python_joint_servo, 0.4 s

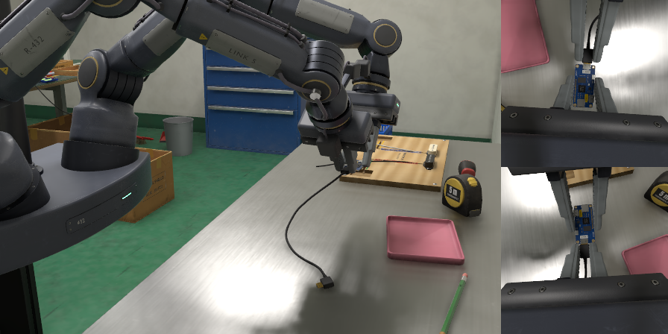R joints -24 61 -6 63 26 49 102, 599 121 897, 8 61 -79, 99 -13 -1, 14. L joints -17 60 -48 57 45 83 59, 608 169 895, -7 -43 -90, -99 15 0, 29. Torso joints 462. Camera 782 -786 1179, -35 89 -30, 93 37 -1
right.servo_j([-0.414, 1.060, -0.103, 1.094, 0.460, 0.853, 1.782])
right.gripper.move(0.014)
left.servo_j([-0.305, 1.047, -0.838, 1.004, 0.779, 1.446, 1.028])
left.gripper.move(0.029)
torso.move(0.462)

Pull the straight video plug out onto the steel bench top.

right.servo_j([-0.389, 1.031, -0.106, 1.130, 0.455, 0.861, 1.756])
right.gripper.move(0.000)
left.servo_j([-0.303, 1.045, -0.844, 1.002, 0.775, 1.440, 1.029])
left.gripper.move(0.000)
